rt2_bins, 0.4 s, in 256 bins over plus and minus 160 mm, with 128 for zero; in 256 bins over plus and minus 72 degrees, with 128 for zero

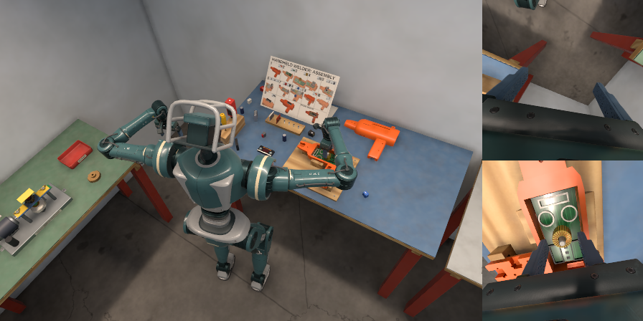R 441 -416 84, 0 0 -100, 97 -25 0, 49. L 299 386 154, 1 0 -100, 1 100 0, 110. Base. Camera -641 -509 1471, 53 29 -80, 33 -94 -12

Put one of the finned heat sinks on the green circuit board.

0 170 161 150 128 129 137 92 128 128 128 128 128 128 0 128 128 128
